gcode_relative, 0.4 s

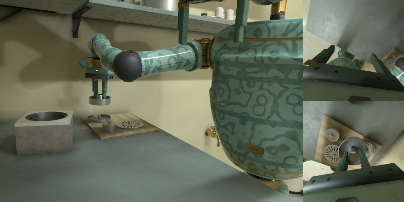R 299 -592 957, -1 0 -100, 37 -93 0, 31. L 434 -35 1164, 0 0 -100, 0 -100 0, 110. Camera 852 193 1116, -73 -65 -18, -67 74 4

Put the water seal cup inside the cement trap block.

T1 G91 G1 X93.4 Y18.5 Z14.3 A-0.4 B0.2 C4.5 S0.0
T2 G91 G1 X0.0 Y0.1 Z0.0
